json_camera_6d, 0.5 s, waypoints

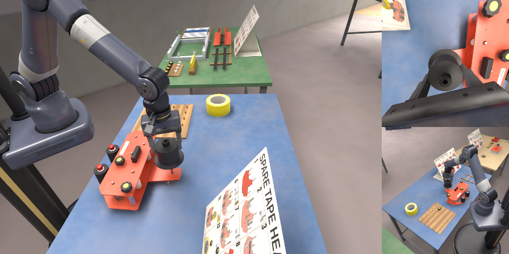R -77 64 720, 10 78 61, -99 16 -5, 72. Base. Camera 625, -9 -79 -61
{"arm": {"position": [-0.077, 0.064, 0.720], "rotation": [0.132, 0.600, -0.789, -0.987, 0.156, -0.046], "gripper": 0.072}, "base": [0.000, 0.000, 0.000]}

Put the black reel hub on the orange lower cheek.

{"arm": {"position": [-0.074, 0.082, 0.735], "rotation": [0.133, 0.600, -0.789, -0.986, 0.157, -0.046], "gripper": 0.063}, "base": [0.000, 0.000, 0.000]}
